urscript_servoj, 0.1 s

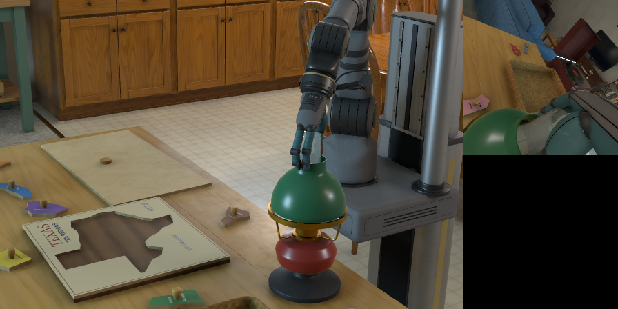R joints -41 7 3 91 -9 48 15, 410 328 257, -3 -2 -100, 84 54 -3, 49, tips 12 7 104, 17 69 105, 3 68 105. Torso joints 482. Base. Camera 1151 1360 720, -46 -82 -34, -87 49 1
servoj([-0.7206, 0.1258, 0.0471, 1.5871, -0.1551, 0.8293, 0.2641])
rq_move(99)
set_thumb([0.012, 0.007, 0.104])
set_index([0.017, 0.069, 0.105])
set_middle([0.003, 0.068, 0.105])
set_torso([0.482])
set_base([0.000, 0.000, 0.0000])

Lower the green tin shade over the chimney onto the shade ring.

servoj([-0.7202, 0.1252, 0.0469, 1.6058, -0.1574, 0.8106, 0.2678])
rq_move(145)
set_thumb([0.014, 0.024, 0.103])
set_index([0.017, 0.057, 0.104])
set_middle([0.003, 0.062, 0.104])
